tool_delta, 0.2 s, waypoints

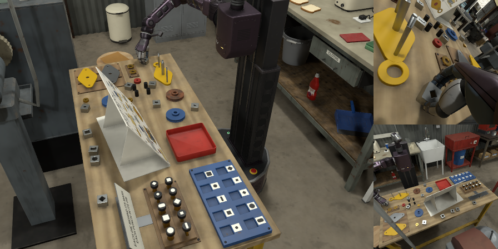R -233 1000 1741, 0 100 1, -40 1 -92, 31, tips 13 17 104, 20 60 105, 6 60 105, -8 34 53, -17 33 48. Base. Camera 1843, 0 65 76, 100 -1 0

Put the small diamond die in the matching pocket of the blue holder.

R500500500500500500485t502524493i499487497m499488496r500500498l500500498 B500500500
